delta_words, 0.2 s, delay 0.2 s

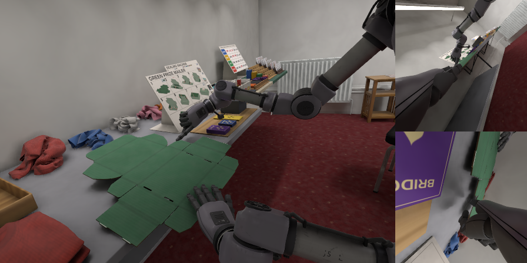R -111 315 924, -85 32 41, -35 23 -91, 0, tips 31 82 89, 30 145 95, 5 40 64, -11 38 58, -27 36 55. L -6 442 456, -27 81 52, 11 56 -82, 28, tips 56 -104 74, 30 -143 97, 5 -150 106, -20 -144 98, -44 -122 86. Base. Camera 1150, -4 36 93, 99 11 0

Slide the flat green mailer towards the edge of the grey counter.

R right 0t500500499i500500500m500501500r500500500l500500500 L left 6 down 14 away 3 tipaway 2 tipleft 4 open 1t500500500i500500500m500500498r500501501l500500500
